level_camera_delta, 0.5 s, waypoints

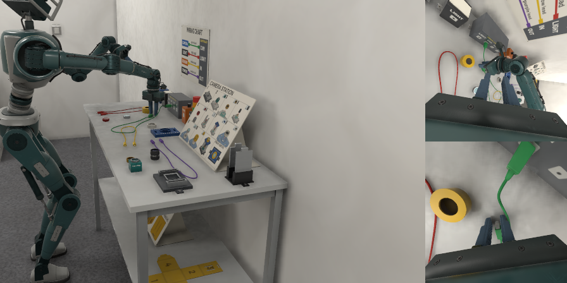R -299 554 2065, 0 100 1, 93 1 -37, 19. L -422 328 2162, 70 61 -37, 27 -71 -65, 26. Base. Camera 572, 1 32 95, 100 -4 0

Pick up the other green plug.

R498500496500500500500 L500500500
